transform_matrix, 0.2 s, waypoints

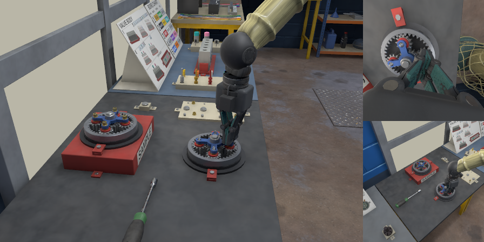R 601 -263 68, 1 0 -100, -97 24 -1, 0. Base. Camera 456 475 509, 32 -82 -47, -93 -36 0
matrix: -0.236 -0.972 0.009 0.601 -0.972 0.236 0.001 -0.263 -0.003 -0.008 -1.000 0.068; gripper: 0.000
base: 0.000 0.000 0.000

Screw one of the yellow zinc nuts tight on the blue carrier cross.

matrix: -0.237 -0.971 0.008 0.600 -0.971 0.237 0.004 -0.262 -0.006 -0.007 -1.000 0.075; gripper: 0.015
